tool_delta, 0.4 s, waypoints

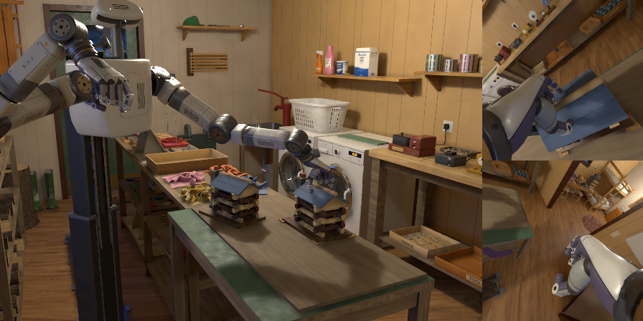R -315 133 1068, 0 100 0, 90 0 -43, 28, tips 16 17 107, 16 77 108, 6 44 74, -10 40 66, -21 39 59. L 306 502 1621, 0 100 -1, -90 0 -43, 43, tips 14 -7 121, 15 -88 122, 7 -43 74, -10 -40 64, -21 -40 59. Base. Camera 685, 0 23 97, 100 0 0

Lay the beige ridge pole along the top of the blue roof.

R500500500500500500499t500500500i500500499m500500499r500500500l500500500 L500500488500500500502t501501501i500500500m500500500r500500503l500500500 B500500500
